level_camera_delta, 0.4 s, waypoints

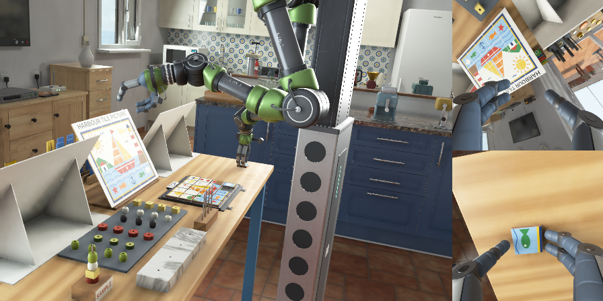R 131 565 1928, -1 100 -1, -34 -1 -94, 54, tips 0 -36 145, 12 35 146, -12 35 146. L -274 222 1302, -67 66 35, -71 -42 -57, 53, tips 0 36 145, 12 -35 147, -12 -34 146. Base. Camera 588, 2 26 97, 100 -9 0

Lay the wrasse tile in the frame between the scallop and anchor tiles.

R500509500500500500500t500500500i500500500m500500500 L500500500500500500501t500500500i500499499m500500500 B500500500
